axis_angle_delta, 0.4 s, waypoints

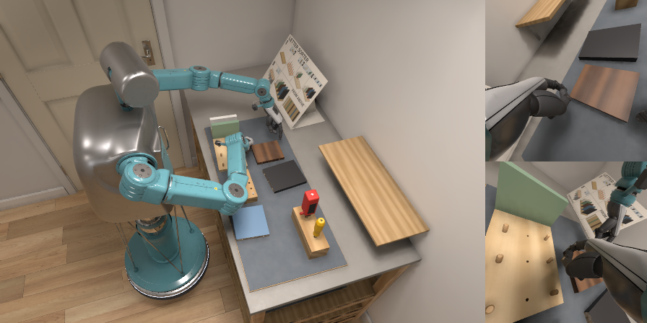R 474 68 44, 0 0 -100, 70 71 0, 0, tips 33 78 94, 29 110 121, 5 40 64. L 618 171 59, -30 0 -95, -82 50 27, 0, tips 33 -78 95, 29 -110 122, 5 -40 64. Base. Camera 207 -889 1219, 16 61 -78, 97 -26 0

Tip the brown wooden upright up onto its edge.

right position: 0.0 0.0 -0.8; thumb: 0.0 0.0 0.1; middle: 0.0 0.0 0.0
left position: 0.1 -0.3 -0.7; thumb: 0.0 0.0 0.0; index: 0.0 0.0 0.0; middle: 0.0 0.0 0.0
base: 0.0 0.0 0.0
